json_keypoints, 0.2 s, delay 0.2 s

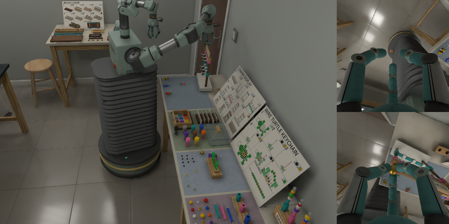R 611 -77 1101, 11 10 -99, -43 -89 -14, 13, tips 0 -13 145, 12 8 146, -14 8 146. L 328 318 1036, 0 0 -100, 76 -65 0, 32, tips 0 24 146, 21 -12 147, -21 -12 147. Base. Camera -349 -1696 1867, 31 73 -61, 93 -36 3
{"right": {"points": [597.1, -88.4, 1219.8, 618.0, -61.9, 1103.5, 603.6, -91.4, 1098.9], "thumb": [0.0, -13.0, 145.2], "index": [12.4, 7.8, 145.9], "middle": [-13.8, 8.0, 145.6]}, "left": {"points": [328.3, 318.5, 1155.6, 347.9, 301.4, 1035.5, 307.9, 335.2, 1035.6], "thumb": [0.0, 24.4, 146.2], "index": [20.8, -11.9, 146.6], "middle": [-21.0, -12.1, 146.6]}, "base": [0.0, 0.0, 0.000]}

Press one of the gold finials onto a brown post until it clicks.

{"right": {"points": [594.8, -89.0, 1217.1, 618.2, -60.5, 1101.3, 601.6, -94.8, 1095.9], "thumb": [0.0, 9.8, 130.7], "index": [-19.3, -9.5, 119.9], "middle": [18.1, -9.1, 120.7]}, "left": {"points": [328.2, 318.5, 1155.6, 347.8, 301.3, 1035.6, 307.8, 335.2, 1035.6], "thumb": [0.0, 24.0, 146.5], "index": [20.7, -11.8, 146.7], "middle": [-20.9, -12.1, 146.6]}}
